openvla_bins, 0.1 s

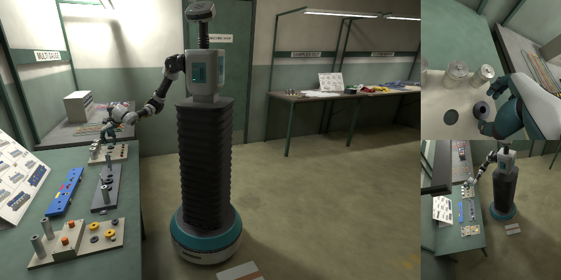R -610 15 1286, 0 93 38, -94 -12 31, 49, tips 15 15 124, 23 79 125, 6 79 125, -10 40 66, -22 39 59. Base. Camera 555, 0 -93 -38

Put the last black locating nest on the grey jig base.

128 132 130 128 128 128 131 128 128 128 128 128 128 128 128 128 128 128 128 128 128 128 128 128 128
